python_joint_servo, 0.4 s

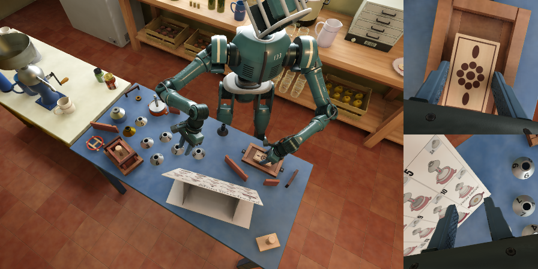R joints 71 52 -50 98 -126 113 80, 523 -369 272, 26 -31 -91, -77 -63 0, 36. L joints 53 25 -65 86 -105 84 -69, 449 46 40, -16 -34 -93, -86 50 -4, 57. Torso joints 416. Base. Camera 1003 -294 1152, -53 0 -85, 0 100 0
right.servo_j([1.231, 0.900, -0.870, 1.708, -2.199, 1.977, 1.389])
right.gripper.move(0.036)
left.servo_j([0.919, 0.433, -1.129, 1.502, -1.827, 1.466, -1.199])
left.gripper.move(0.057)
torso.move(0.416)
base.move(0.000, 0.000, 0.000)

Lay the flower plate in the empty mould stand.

left.servo_j([0.911, 0.433, -1.134, 1.504, -1.833, 1.458, -1.196])
left.gripper.move(0.051)
